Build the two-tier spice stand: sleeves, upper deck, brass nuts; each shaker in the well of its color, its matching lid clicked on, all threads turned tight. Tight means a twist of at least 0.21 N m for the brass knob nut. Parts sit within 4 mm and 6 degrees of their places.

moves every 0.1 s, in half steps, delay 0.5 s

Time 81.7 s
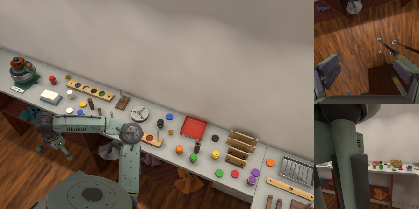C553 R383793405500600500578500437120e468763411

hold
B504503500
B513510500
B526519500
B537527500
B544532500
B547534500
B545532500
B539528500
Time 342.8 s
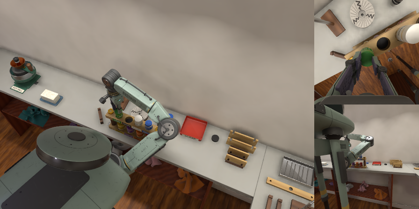C553 R444799472500600501557501418027e512763417

R586500529e524520476
R597520530501500498500e528526472
R595532529503500495500
R592544527503500495500
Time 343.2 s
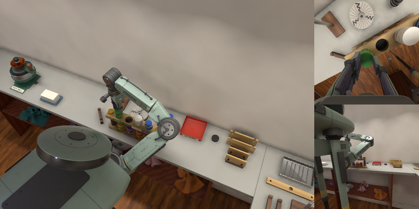C553 R446797473500600500557500418030e511763417

R589552523503500495533
R587556523503500495500
R585558523503500495500
R585562523505500496500e520538479
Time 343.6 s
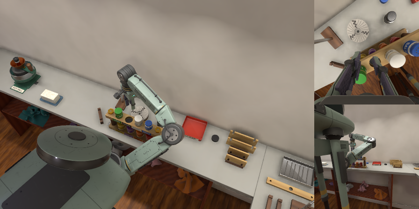C553 R466800479501600501557500418030e517769411

R581564522505500496500e514516469
R580564519503500495500e508504471
R580564519e509512478
R577568522e513530489
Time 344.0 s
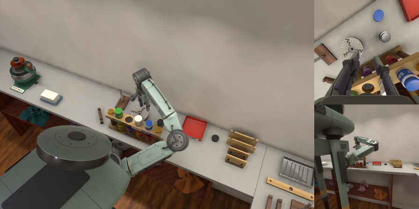C553 R483810484504600502557500418039e522776408

R573570520503500499500e514540491
R555564515e511536492
R540554509
R520530506
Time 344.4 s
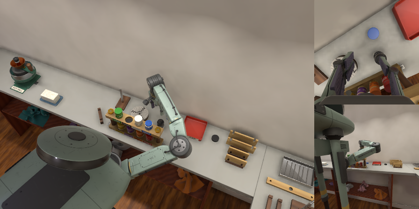C553 R502825489506600504557499418063e525782402

R505512503
hold
hold
hold
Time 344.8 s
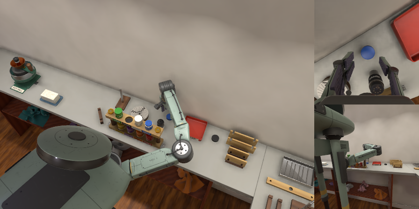C553 R514837492506600504557500418063e527788401

hold
R498510499
R499520497
R501524498
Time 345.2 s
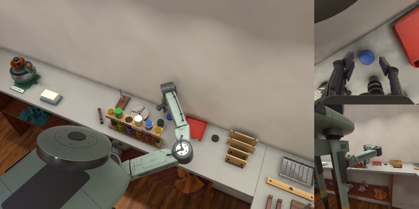C553 R516840492507600505557500418063e528791401

R500520500500500500482
R500514500
R500508500
hold
hold
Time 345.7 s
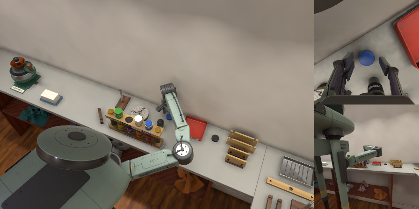C553 R516843492507600505557500418063e528792401

R500500500500500500493
hold
hold
hold
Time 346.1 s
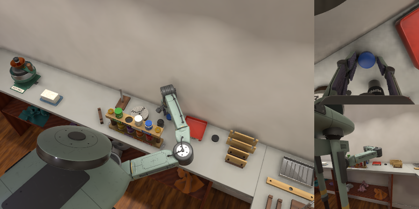C553 R516845492507600505557500418045e529793401

R500500500500500500494
hold
hold
R497470496500504500500
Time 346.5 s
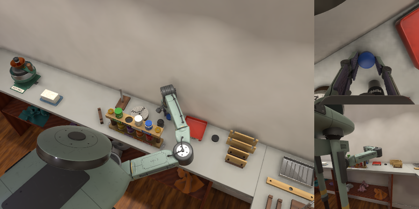C553 R516845492507600505557500418042e529793401

R493440492500508500500e494464495
R485418481500514500500e491450491
R477408470500518500500e490448484
R468408461500520500500e490450481
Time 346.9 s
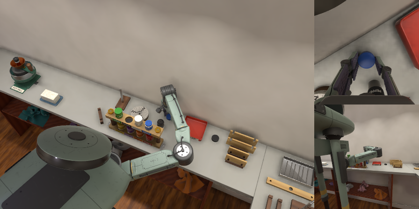C553 R516845492507600505557500418041e529793401

R464414457498522499500e489452478
R461416453498524499500e486448475
R459418449499524502500e483446471
R458424447499524502500
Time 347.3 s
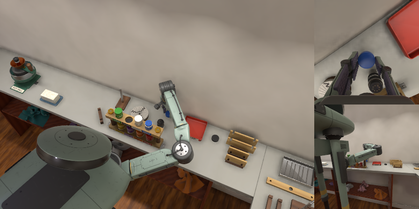C553 R513830488507600505549500413041e527785398

R454426440499524502500
R452436437497522501500
R450446431497520501500
R446462425499520502500e484468449
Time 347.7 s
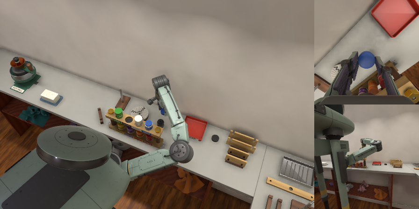C553 R506814480509600504536500407041e525777394

R448480426499518502500e485476445
R460498443499512502500
R472512463499508502500
R487512482
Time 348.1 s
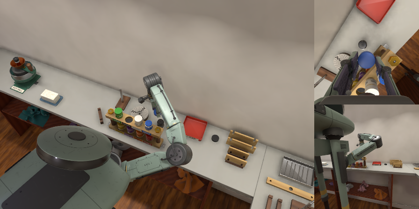C553 R496799467509600502520500402041e522767387

hold
hold
hold
R500510500
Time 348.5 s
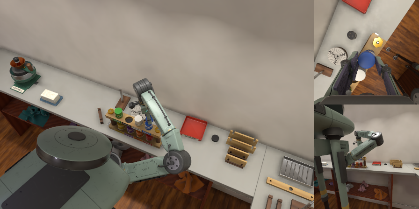C553 R486796454509600501510501400041e519762376

R500518500
R500520500
R500518500
R500514500
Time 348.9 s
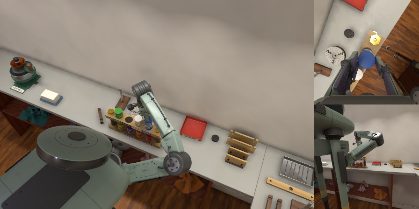C553 R485797452508600501508500400041e519763375

R500510500
hold
hold
R500500500
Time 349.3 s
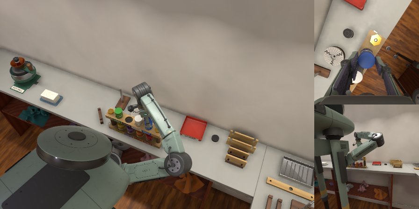C553 R485801452509600501508500400041e520764374

hold
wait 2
R500500500500500500513
hold
hold
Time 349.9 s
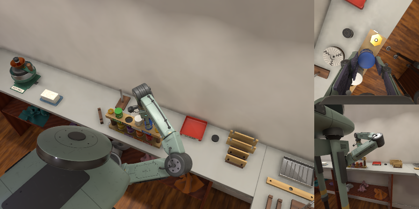C553 R485801452508600501508500400041e520765374

hold
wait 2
R500496500499500502500
R502484501499500506500
R502476501499500511472
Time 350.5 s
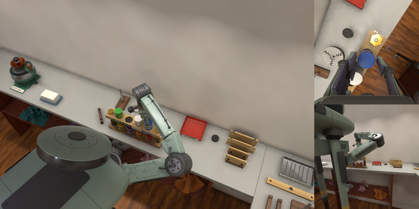C553 R485801452508600501508500400053e520765374

R502482501499500511500
R502492501500500509500
R500500500
R500506500499500502500
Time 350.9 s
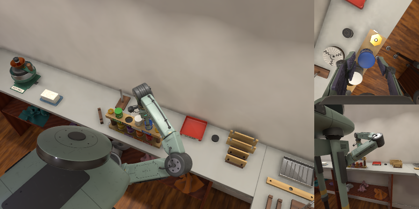C553 R485801452508600501508500400055e520765374

R500516500
R500524500
R500524500
R500528500
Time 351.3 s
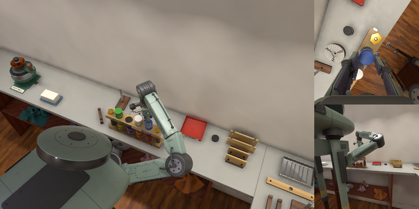C553 R486798452500600500508500400031e521766375

hold
hold
R502510501497500501503
R504494502
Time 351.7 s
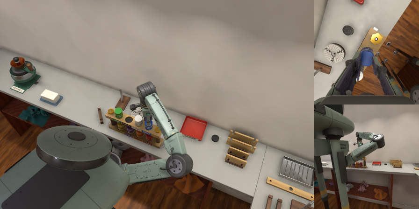C553 R486799452500600501508500400027e522767375

R510482512
R518476523
R533484544
R547498565500500500532e499496545
R553524572e503506547
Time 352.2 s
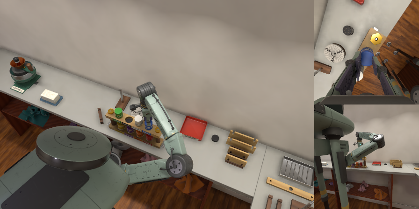C553 R486799452500600500508500400027e522767375

R548546568
R537568555
R528584541
R517594524
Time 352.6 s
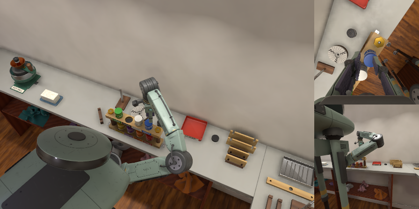C553 R490796458500600500508500400030e521766379

R509598514e517540498
R502584505
R500568500
R500538500
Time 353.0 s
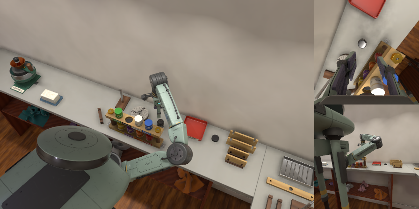C553 R499804471499600499508499400057e523770389

hold
hold
hold
R500516500
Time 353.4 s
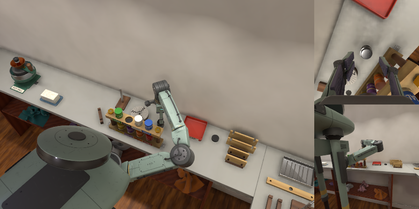C553 R502824475500600499508499400062e526778390

R500532500
R500536500
R500530500500500500482
R500518500
